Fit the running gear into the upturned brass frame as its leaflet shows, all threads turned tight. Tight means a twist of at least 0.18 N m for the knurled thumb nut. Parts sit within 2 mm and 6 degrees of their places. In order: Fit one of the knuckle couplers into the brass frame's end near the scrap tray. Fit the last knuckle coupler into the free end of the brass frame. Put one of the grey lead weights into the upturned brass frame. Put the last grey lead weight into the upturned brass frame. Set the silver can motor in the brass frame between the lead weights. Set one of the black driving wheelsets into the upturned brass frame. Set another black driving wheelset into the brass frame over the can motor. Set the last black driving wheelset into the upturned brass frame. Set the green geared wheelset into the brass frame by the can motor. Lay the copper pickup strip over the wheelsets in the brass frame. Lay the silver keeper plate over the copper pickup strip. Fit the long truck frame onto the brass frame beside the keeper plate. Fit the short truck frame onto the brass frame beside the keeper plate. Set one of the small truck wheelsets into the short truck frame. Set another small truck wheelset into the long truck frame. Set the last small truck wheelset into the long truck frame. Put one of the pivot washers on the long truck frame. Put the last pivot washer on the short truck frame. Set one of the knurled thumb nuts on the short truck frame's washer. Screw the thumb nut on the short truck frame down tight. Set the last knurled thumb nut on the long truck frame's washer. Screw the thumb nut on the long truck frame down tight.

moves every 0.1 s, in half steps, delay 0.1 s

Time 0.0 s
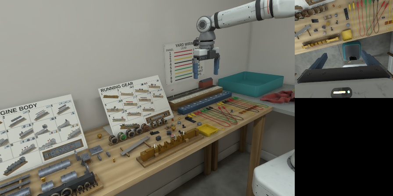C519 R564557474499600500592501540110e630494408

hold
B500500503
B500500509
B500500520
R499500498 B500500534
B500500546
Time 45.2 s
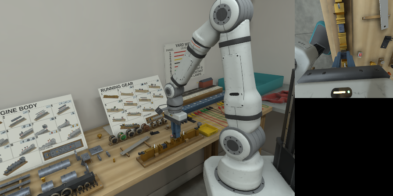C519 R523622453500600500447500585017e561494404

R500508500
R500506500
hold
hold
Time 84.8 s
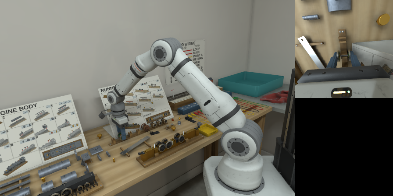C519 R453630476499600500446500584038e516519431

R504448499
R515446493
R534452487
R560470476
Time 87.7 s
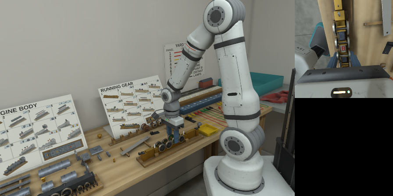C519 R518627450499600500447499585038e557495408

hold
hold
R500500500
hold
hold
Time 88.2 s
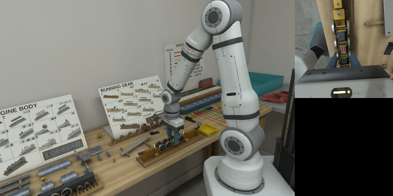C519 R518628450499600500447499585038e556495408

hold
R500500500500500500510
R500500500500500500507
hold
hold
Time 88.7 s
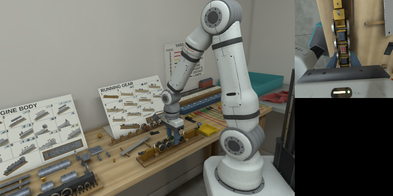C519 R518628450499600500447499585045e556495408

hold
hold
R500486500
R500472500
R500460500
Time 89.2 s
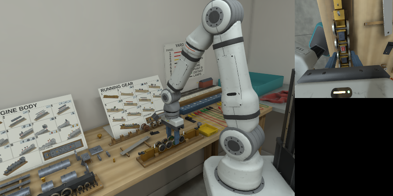C519 R518625450499600500447499585045e558495406

R500458500500500500489
R505468503500502500500
R513482508500508500500
R535494524500524500500
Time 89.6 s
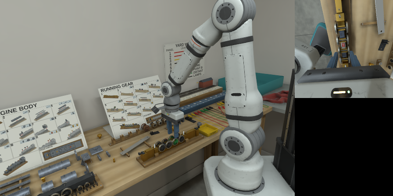C519 R520619451499600500449499586034e563494401

R558498542500542500500
R579500554500554500500
R589500561500562500500
R594500564499564498500
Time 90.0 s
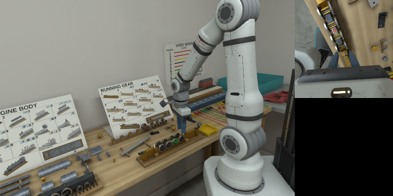C519 R535618461499600500485500599034e565494403

R597500565501566497500
R597500565501566497500
R597500565501566497500
R597500565499566498500
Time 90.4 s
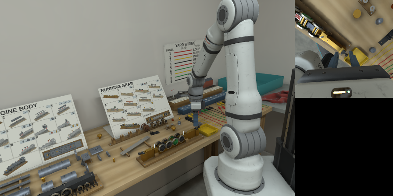C519 R556618476499600500533500594034e568495410

R597500565500566500500
R596500563501566497500
R596502563501564497500
R595502566499564498500
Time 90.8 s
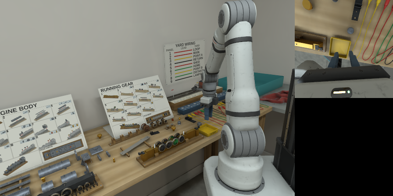C519 R577618489499600501574500568034e573497420

R597500565499566498500
R597500565501566497500
R594500564502566499500
R594502564500566500500
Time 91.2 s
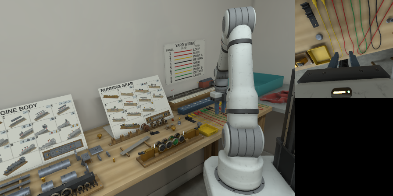C519 R598618503499600501597501524034e581502432

R595502566499566498500
R594500564499564498500
R594500564501564497500
R594500564502564499500
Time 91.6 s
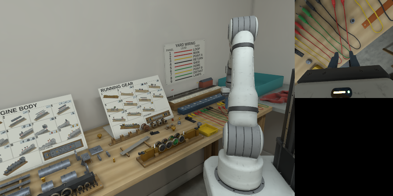C519 R619618517500600500597500476034e591510444

R594500564500564500500
R594500564500566500500
R592502563501564497500
R586502558501560497500
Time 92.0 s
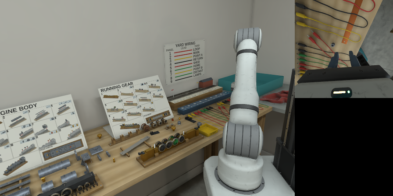C519 R639618531499600500574501433034e602522455

R576500551500552500500
R552500536500536500500
R527500519502520499500
R509498508
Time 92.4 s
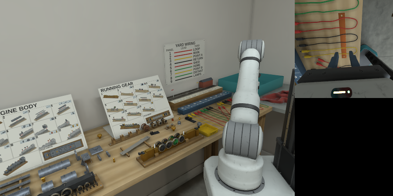C519 R651618539499600501552501415034e609531461

hold
R500500500499500498500
hold
hold
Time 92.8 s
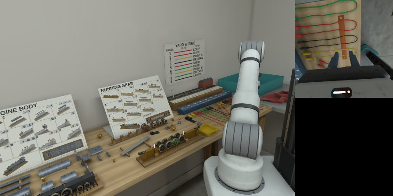C519 R651618539500600501551501414034e609532461

hold
R502508499
R502518499
R503530501
R501538502
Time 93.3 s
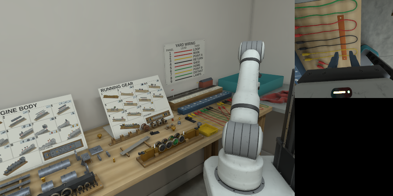C519 R652621539500600501551501414034e610533462

R500544500
R500544500
R499534498
R499522498
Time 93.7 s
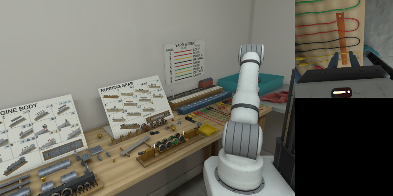C519 R652630539500600501551500414034e611536464

R500510500
hold
hold
hold
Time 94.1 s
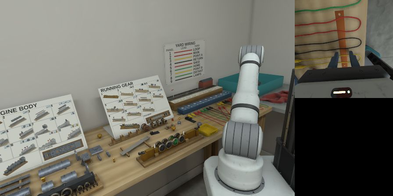C519 R652632539500600501551501414034e611537464

hold
R498506501
R498514501
R498518501
R498516501
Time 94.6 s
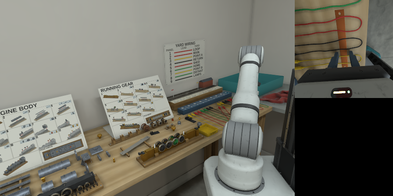C519 R652635540500600501551501414034e611537465

R498514501
R500510500
hold
hold
hold
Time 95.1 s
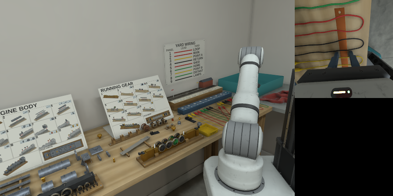C519 R651636540500600501551501414034e612538465

R500502500
R500500500
hold
R500500500500500500466
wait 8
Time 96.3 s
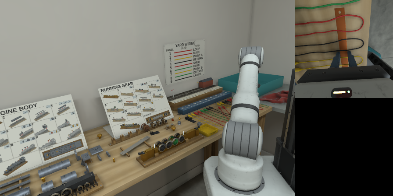C519 R651636540500600501551501414023e612538465

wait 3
R504500492
R508500485
R518500471
R526498462
